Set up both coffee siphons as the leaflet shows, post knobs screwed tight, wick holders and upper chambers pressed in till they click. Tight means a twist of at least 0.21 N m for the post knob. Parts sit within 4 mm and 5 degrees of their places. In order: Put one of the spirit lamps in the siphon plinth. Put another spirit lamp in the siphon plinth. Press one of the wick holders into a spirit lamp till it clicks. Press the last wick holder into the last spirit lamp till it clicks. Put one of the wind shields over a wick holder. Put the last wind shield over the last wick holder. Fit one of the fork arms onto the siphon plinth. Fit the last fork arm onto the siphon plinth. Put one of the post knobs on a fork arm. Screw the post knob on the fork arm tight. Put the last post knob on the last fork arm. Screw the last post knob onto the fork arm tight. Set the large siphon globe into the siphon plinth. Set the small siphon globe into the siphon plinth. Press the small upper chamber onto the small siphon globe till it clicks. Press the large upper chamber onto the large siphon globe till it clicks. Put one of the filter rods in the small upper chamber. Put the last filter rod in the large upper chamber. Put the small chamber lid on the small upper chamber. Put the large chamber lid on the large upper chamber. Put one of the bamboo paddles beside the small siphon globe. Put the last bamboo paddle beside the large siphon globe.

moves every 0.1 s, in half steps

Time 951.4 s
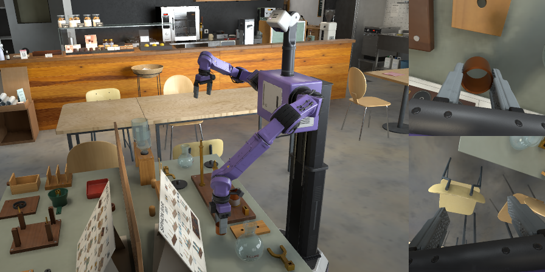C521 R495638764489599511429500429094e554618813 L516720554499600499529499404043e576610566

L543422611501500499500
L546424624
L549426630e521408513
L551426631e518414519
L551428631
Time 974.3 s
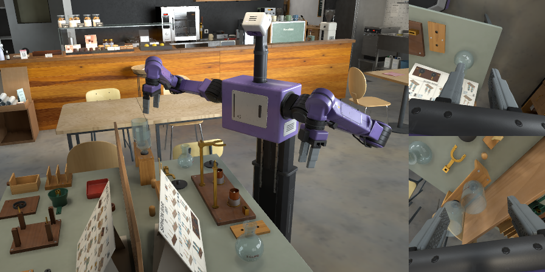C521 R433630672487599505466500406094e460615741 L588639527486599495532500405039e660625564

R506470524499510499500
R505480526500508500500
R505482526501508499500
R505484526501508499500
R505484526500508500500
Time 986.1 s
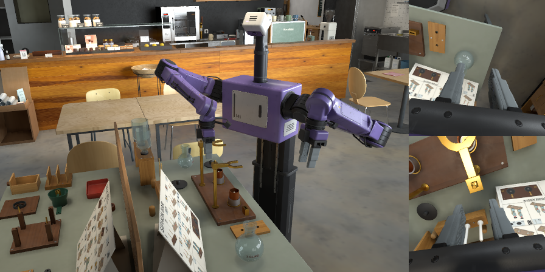C521 R502663602501600500513500401040e455582667 L588639527486599495532500405039e660625564

R420506491501550501500
R420508491500550500500
R420510491500550500500
R420510491501550501500
R418510492501550501500
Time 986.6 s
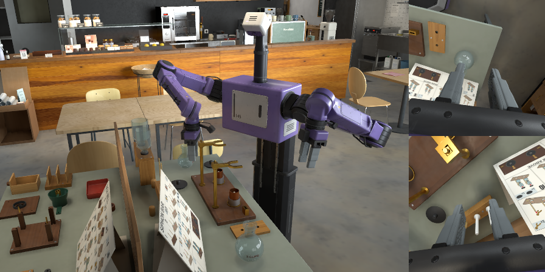C521 R486665600501600500479501402040e452584672 L588639527486599495532500405039e660625564

R418508492500550503500
R418508492500550503500
R420508491500550503500
R420508491500550500500
R420510491500548500500
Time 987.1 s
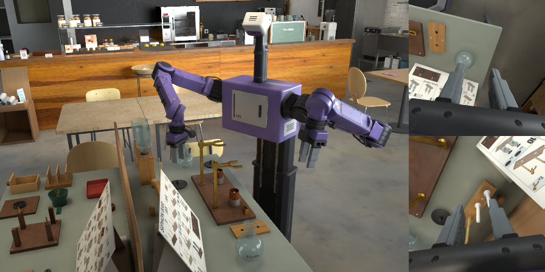C521 R470667599501600500447501415040e450586676 L588639527486599495532500405039e660625564

R420510491500548500500
R420512494500550503500
R421514492500550503503
R422520494500550503500
R424526492500550500500
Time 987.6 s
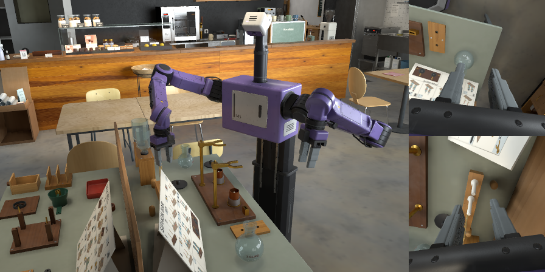C521 R454669597500600500422500437043e449589677 L588639527486599495532500405039e660625564

R428536494500550500500
R434544494500550500500
R442556494501548501500
R451568495500544503500
R460592496500532503500
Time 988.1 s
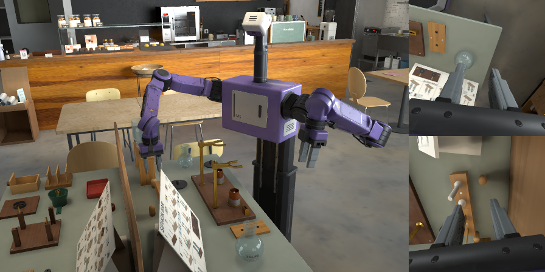C521 R442680596500600501406501466043e447595674 L588639527486599495532500405039e660625564

R469616496
R480634500
R489642500
R496630501
R499610501
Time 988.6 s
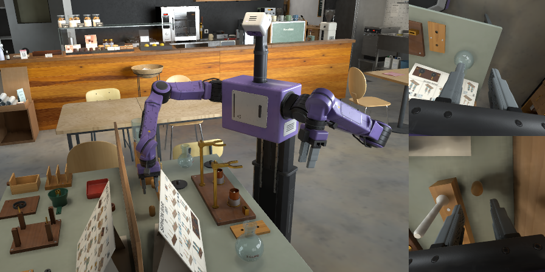C521 R439705595500600501404500471043e447608668 L588639527486599495532500405039e660625564

R501572501
hold
hold
hold
hold
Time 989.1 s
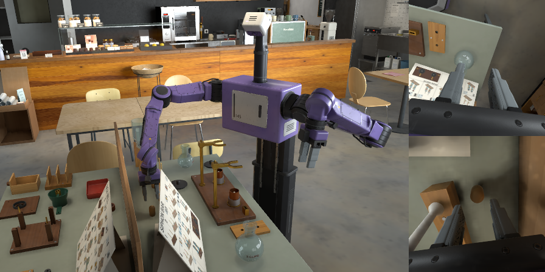C521 R439711595500600500404500471043e447613667 L588639527486599495532500405039e660625564

R500526497
R502550496499502499500
R502572496
R500576497
R500570500
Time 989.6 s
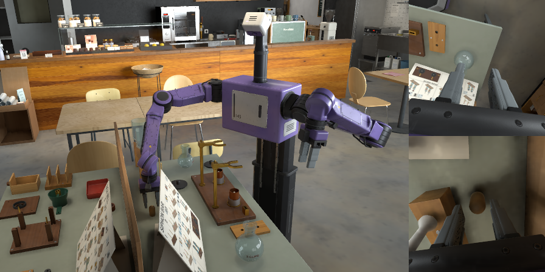C521 R439722595501600500404501472043e449619664 L588639527486599495532500405039e660625564

R500558500
R500538500
hold
hold
hold
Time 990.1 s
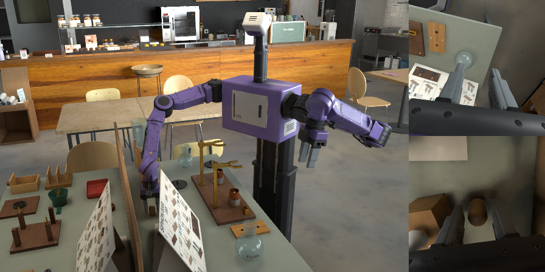C521 R439728595500600500404500472043e450624662 L588639527486599495532500405039e660625564

hold
R501500501500500500460
R501500501500500500460
R500500500500500500466
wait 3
R500480500
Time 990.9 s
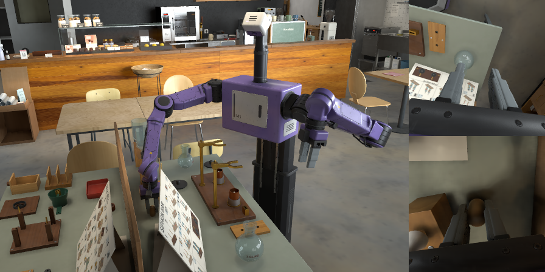C521 R439728595500600500404500472027e450624662 L588639527486599495532500405039e660625564

R500458500
R499422501
R501394501
R501370501
R501356501
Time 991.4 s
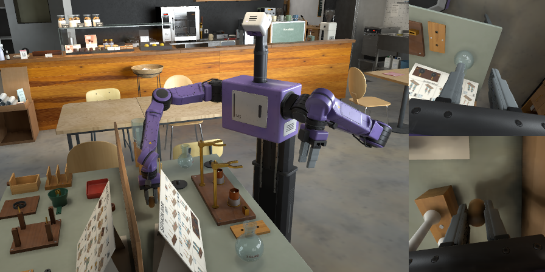C521 R439714595500600499404500472027e448615666 L588639527486599495532500405039e660625564

R500350500
R500346500
R503346500
R504348502501496499500
R507366502501486499500
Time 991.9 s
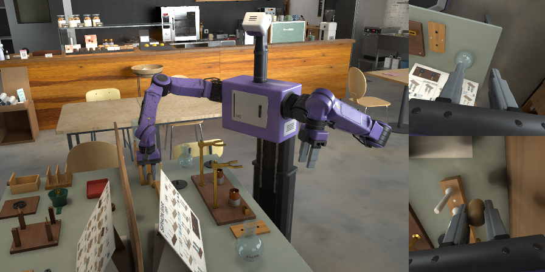C521 R439684595500600499404500471027e447599673 L588639527486599495532500405039e661625564

R513388502503472500500
R518412502503460500500
R527428502500452500500
R534438504500450500500
R541446505500448500500
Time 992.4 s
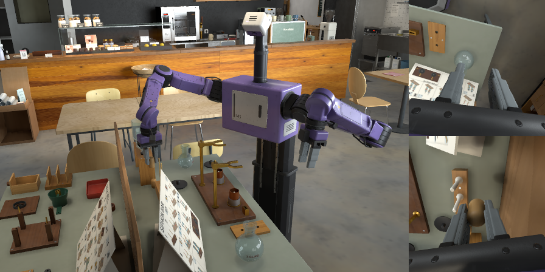C521 R443666595500600500414500449027e449590676 L588639527486599495532500405039e661625564

R549454508500448500500
R555462508501448499500
R561470509501448499500
R563478509501448499500
R566486509500448500500
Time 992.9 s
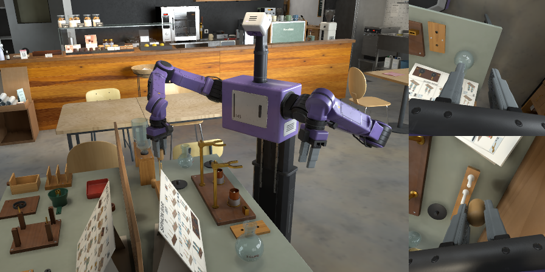C521 R454659597500600500437500422027e450585678 L588639527486599495532500405039e661625564

R566492509500448500500
R568496507500450500500
R568498507500450500500
R569500509501448499500
R569500509501448499500
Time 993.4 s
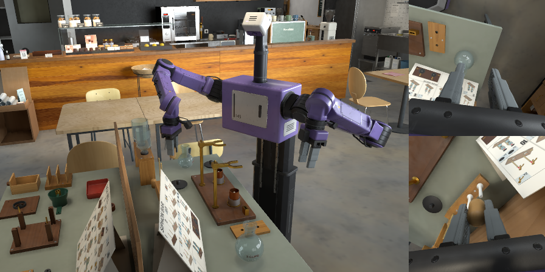C521 R467658598499600500468500405027e451583678 L588639527486599495532500405039e661625564

R569500509501448499500
R568500510500448500500
R568498510499448499500
R568500510499448499500
R569500509500448500500
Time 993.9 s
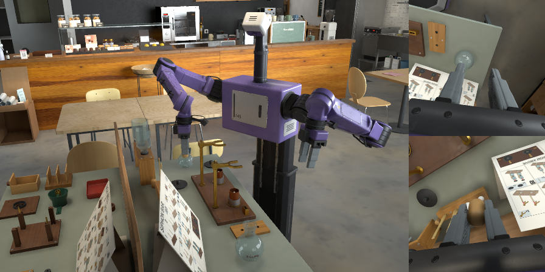C521 R480658600500600500503500400027e452581676 L588639527486599495532500405039e660625564

R568500507500448500500
R568500507500448500500
R569500509501450499500
R569500509501450499500
R568500510501448499500
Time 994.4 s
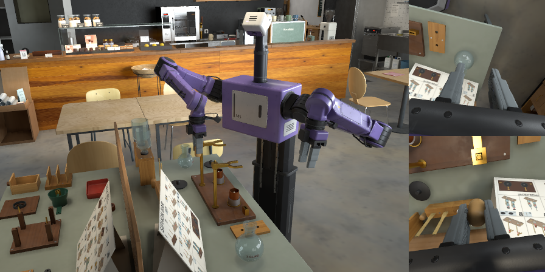C521 R494658601499600500537500407027e454580672 L588639527486599495532500405039e661625564

R568500510500448500500
R568500510499448499500
R569500509499448499500
R565498507500452500500
R547500505500464500500
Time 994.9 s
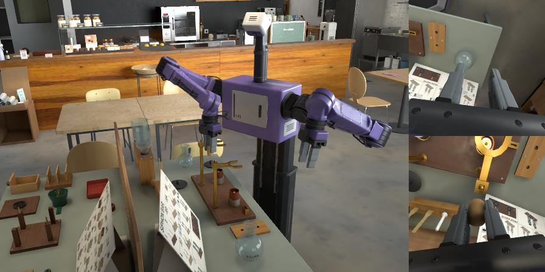C521 R507658603500600500567500426027e457579666 L588639527486599495532500405039e661625564

hold
R510500502
hold
hold
hold
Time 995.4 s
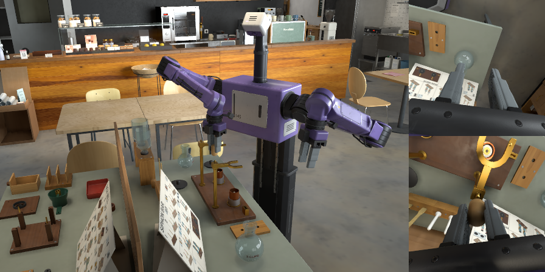C521 R510658604500600500573500432027e458578665 L588639527486599495532500405039e661625564

R504516502
R506530500
R504538502
R503538500
R501532501
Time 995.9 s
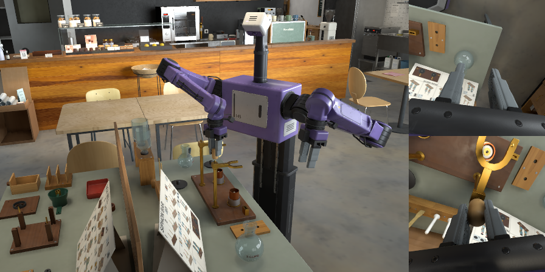C521 R511662604500600500573500432027e458580663 L588639527486599495532500405039e660625564

R501528501
R500520500
hold
hold
hold
R497504500
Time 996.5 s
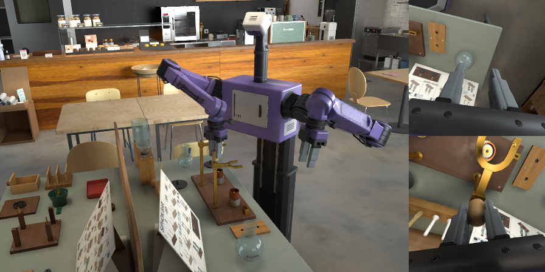C521 R511664604499600499573500432027e458581662 L588639527486599495532500405039e661625564

R496494498
R496492498
hold
R497500500
R500506500
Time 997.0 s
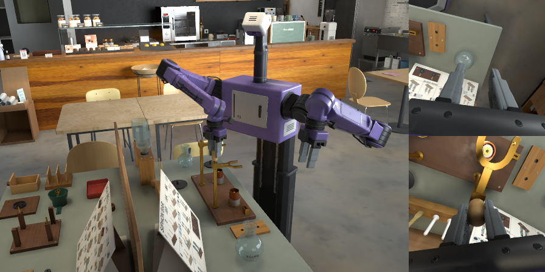C521 R511664603500600500573500432027e458581663 L588639527486599495532500405039e661625564

R500510500
hold
hold
R500500500
hold
R503500500
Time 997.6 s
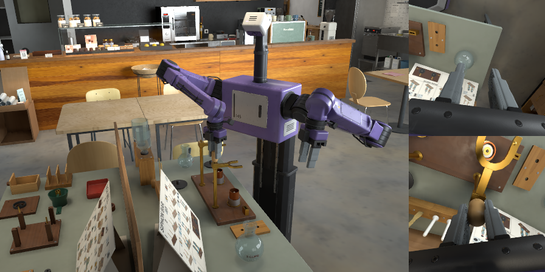C521 R511665603500600500573500432027e458581662 L588639527486599495532500405039e661625564

R501500501
hold
R500500503
R497500503
hold
R496500498
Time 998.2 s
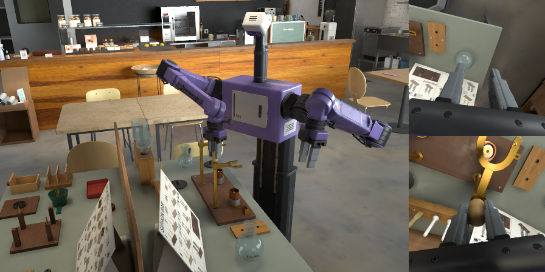C521 R511665604500600500573500432027e458581662 L588639527486599495532500405039e661625564

hold
R500500497
R501500499500500500500
R503500497
R503498500
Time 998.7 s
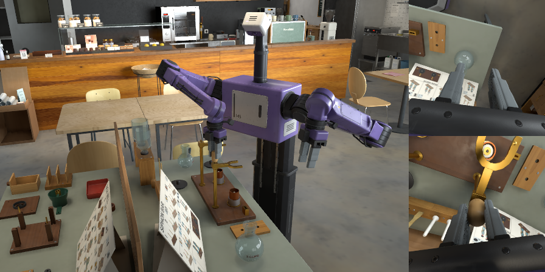C521 R511665603500600500573500432027e458581662 L588639527486599495532500405039e660625564

R503500503
R501504501
R499510501
hold
hold
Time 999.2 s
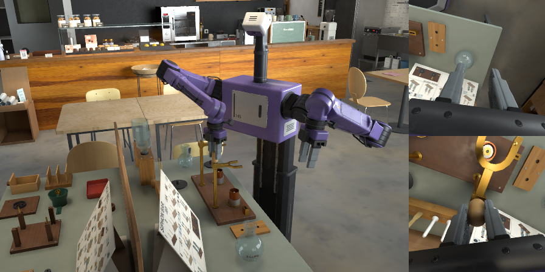C521 R511666603500600500573500432027e458582662 L588639527486599495532500405039e661625564

R500504500
R500502500
hold
hold
R500502500500542500500
R500502500500586500500
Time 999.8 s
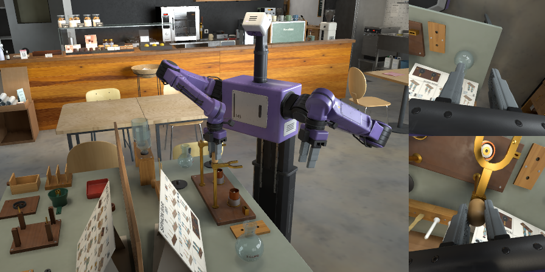C521 R511666603500600500567500426027e458582662 L588639527486599495532500405039e660625564

R500502500500622500500
R500502500500636500500
R501502501500640500500
R501502501500642500500
R500502503500642500500e499500501
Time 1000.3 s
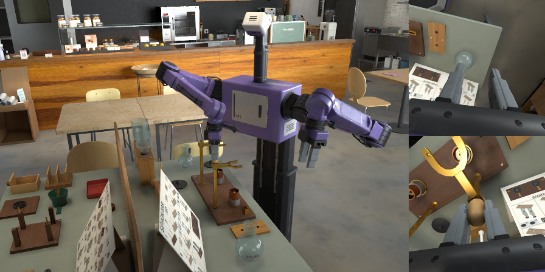C521 R511666603500600500483500402027e457583662 L588639527486599495532500405039e660625564

R500502503500642500500
R500502503500642500500
R500502503500642500500
R500502503500644500500
R501502504500644500500
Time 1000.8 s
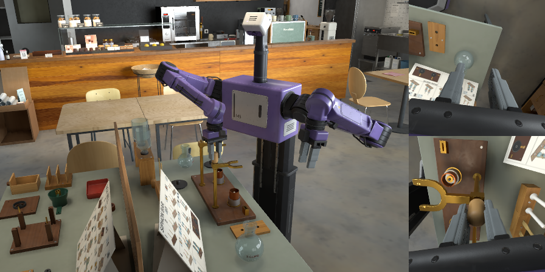C521 R511666603500600500409500458027e457584662 L588639527486599495532500405039e661625564

R501502504500644500500
R501502504500642500500
R501502504500642500500
R501502504500642500500
R503502503500642500500
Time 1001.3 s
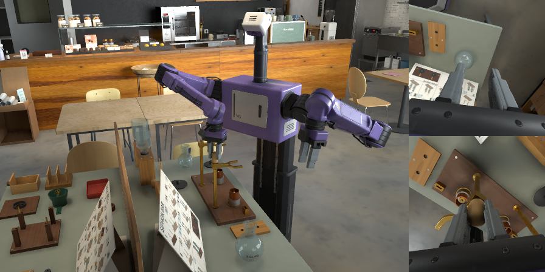C521 R511666603500600499414500551027e456585662 L588639527486599495532500405039e660625564

R503502503500642500500
R503502503500642500500
R503502503500642500500
R503502503501642499500
R503502503501642499500
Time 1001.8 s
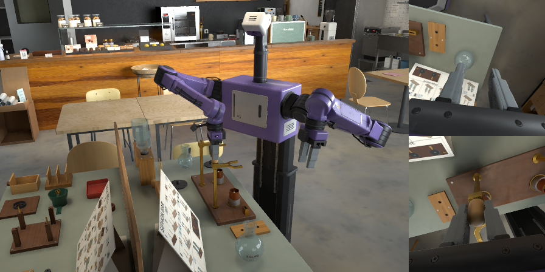C521 R510666603500600499492501600027e455588662 L588639527486599495532500405039e660625564

R503502503501642499500
R504502502501644499500
R504502502501644499500
R504502502500636500500
R504502502500600500500e492524500
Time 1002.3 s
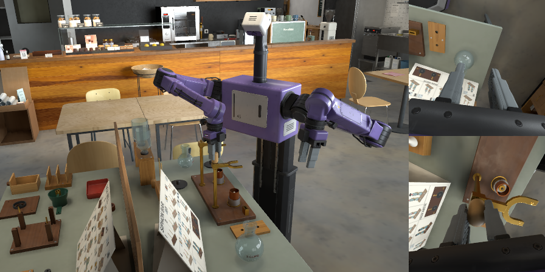C521 R510666603500600500576501565027e454591662 L588639527486599495532500405039e660625564

hold
R503502500501524499500
hold
hold
hold
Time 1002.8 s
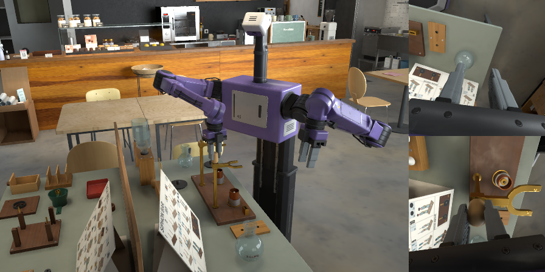C521 R510666603500600500586500551027e453593662 L588639527486599495532500405039e660625564

R503502500500500500514
hold
hold
hold
R500500503500492500500
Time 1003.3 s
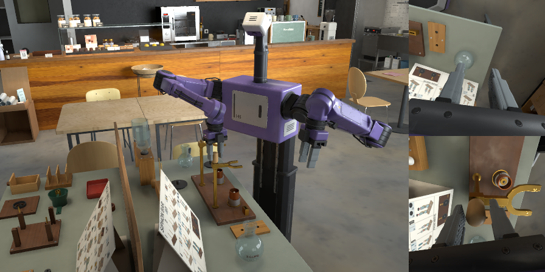C521 R511667603500600500586500551041e453593661 L588639527486599495532500405039e661625564

R500500503500456500500
R500500500500414500500
R500500500501380499500
R500500500501364499500
R500500500500358500500
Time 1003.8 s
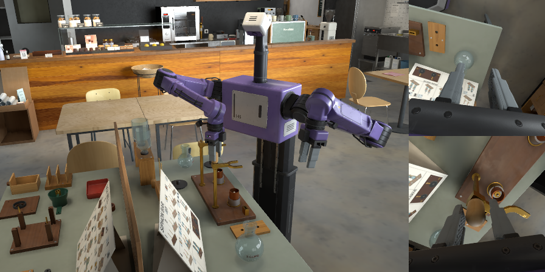C521 R511667604500600500540500592041e454591662 L588639527486599495532500405039e660625564

R500498500499356499500
R500500500500356500500
R500500500500356500500
R500500500500356500500
R500498500500354500500
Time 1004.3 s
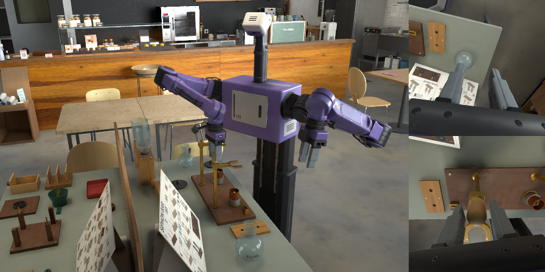C521 R511667603500600500446500584041e455588662 L588639527486599495532500405039e660625564

R499500501500354500500
R499500501500354500500
R500500500500356500500
R500500500499356499500
R500500500499356499500
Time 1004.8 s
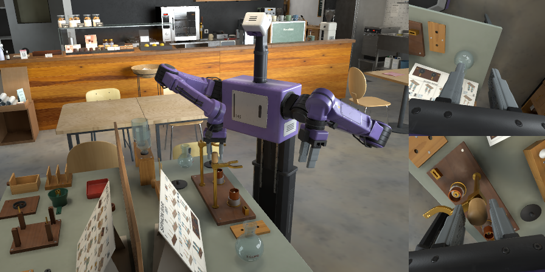C521 R511667603500600500400500502041e456586662 L588639527486599495532500405039e660625564

R500500500500356500500
R500500500500356500500
R500500500500356500500
R500498500500356500500
R500498500500356500500
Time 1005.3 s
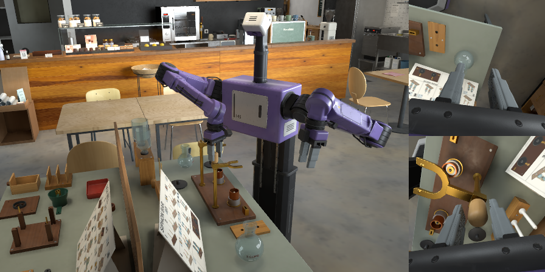C521 R511667603500600500442500419041e457585662 L588639527486599495532500405039e660625564

R500500500500354500500
R500500500500354500500
R500500500500356500500
R500500500500356500500
R499500501500356500500
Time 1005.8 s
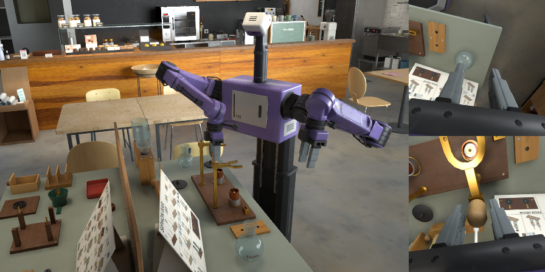C521 R511667603500600499535499406041e457583662 L588639527486599495532500405039e660625564

R499500501500356500500
R499500501500356500500
R500500500500362500500
R500500500500398500500
hold
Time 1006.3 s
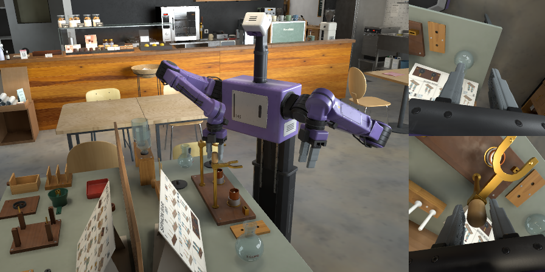C521 R511667603500600499594500467041e458582662 L588639527486599495532500405039e660625564

hold
R500500500500492500500
hold
hold
hold
R501500501500500500460
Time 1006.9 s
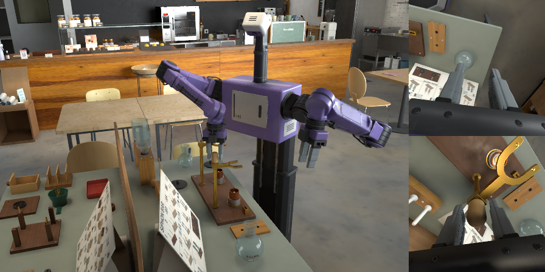C521 R511667603500600499596500473041e458582662 L588639527486599495532500405039e660625564

hold
hold
hold
R501500501500508500500
R501500501500544500500
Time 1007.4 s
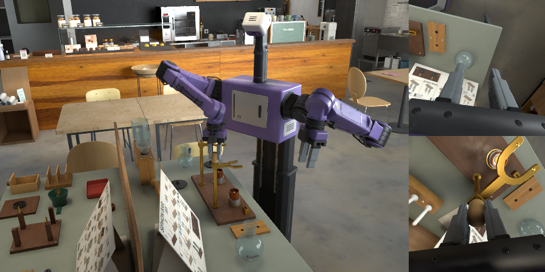C521 R511667603500600499596500473027e458582662 L588639527486599495532500405039e660625564

R501500501500586500500
R501500501500620500500
R501500501500638500500
R501500501500642500500
R501500501501644499500
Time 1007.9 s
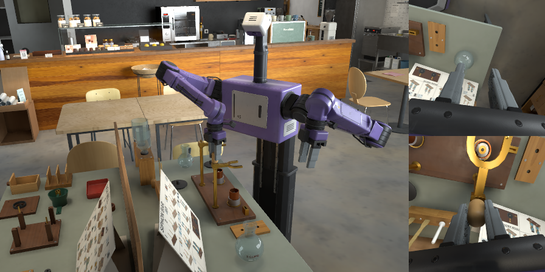C521 R511667603500600499554499416027e457583662 L588639527486599495532500405039e660625564

R501500501501646499500
R501500501501646499500
R500500503500646500500
R500500503500646500500e500500500
R500500503500646500500
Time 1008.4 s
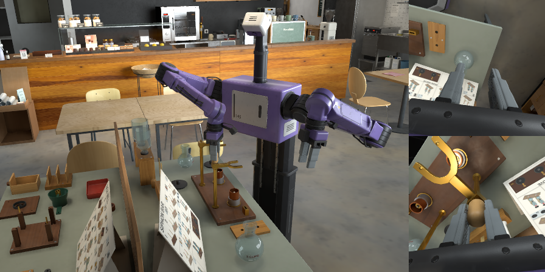C521 R511667603500600499460499408027e457584662 L588639527486599495532500405039e660625564

R500500503501646499500
R501500504501646499500
R501500504500646500500
R501500504500646500500
R501500504500646500500
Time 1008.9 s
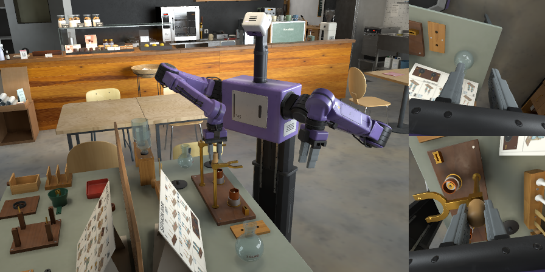C521 R511667603500600500402500482027e456585662 L588639527486599495532500405039e660625564

R501500504500646500500
R501500504500646500500
R503500503500646500500
R503500503500646500500
R504500504500646500500
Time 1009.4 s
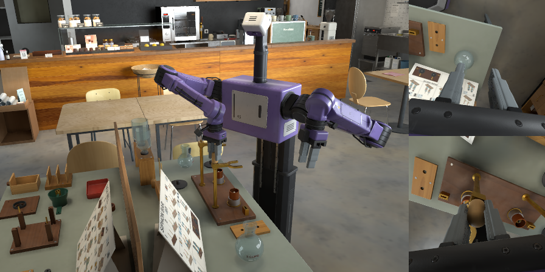C521 R510667603500600500431500572027e455588662 L588639527486599495532500405039e660625564

R504500504500646500500
R504500504500644500500
R503500503500644500500
R503500503500644500500
R504500502500642500500
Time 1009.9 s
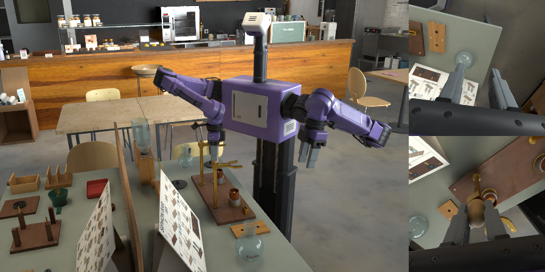C521 R510667603500600500521500598027e454590662 L588639527486599495532500405039e660625564

R504500502500628500500
R504500502500612500500
R504500502500596500500e490532498
R504500502500574500500e486550500
hold
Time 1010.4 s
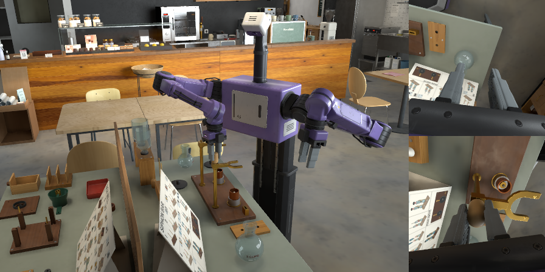C521 R510667603500600500582500557027e452595662 L588639527486599495532500405039e660625564

R504500502500522500500
hold
hold
hold
R503500500500498500513
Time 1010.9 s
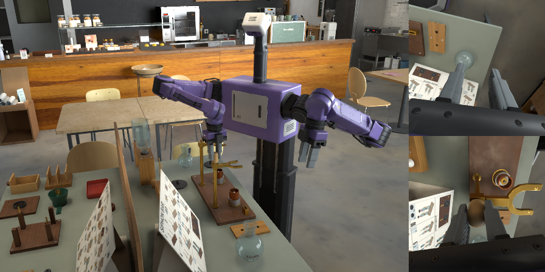C521 R510667603500600500588500548027e451598662 L588639527486599495532500405039e660625563

hold
hold
R500498500500472500500
R499500501500432500500
R499500501500392500500
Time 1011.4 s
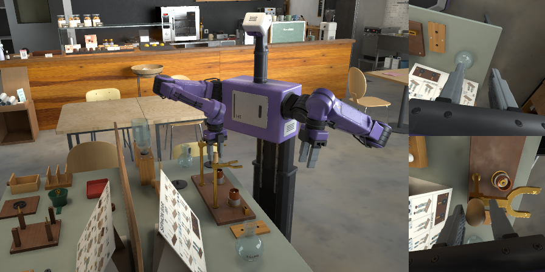C521 R511667603500600500581500559040e452598662 L588639527486599495532500405039e660625564

R499500501500370500500
R500498500500360500500
R500498500500358500500
R500500500500358500500
R500500500500358500500
